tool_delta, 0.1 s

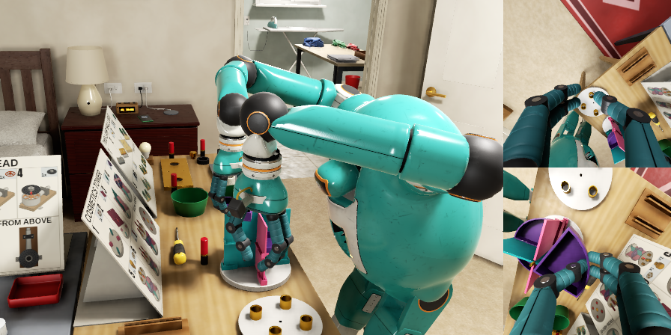R -35 503 1012, -3 100 -2, -75 -3 -65, 0, tips 0 -5 144, 12 8 146, -12 8 146. L 23 424 681, -1 100 1, -85 -1 53, 18, tips 0 18 146, 12 -17 146, -12 -17 146. Base. Camera 1524, 1 37 93, 100 -3 0

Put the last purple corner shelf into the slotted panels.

R514489509500500473501t500523485i500479489m500479489 L500500500500500500501t500501499i500500500m500500500
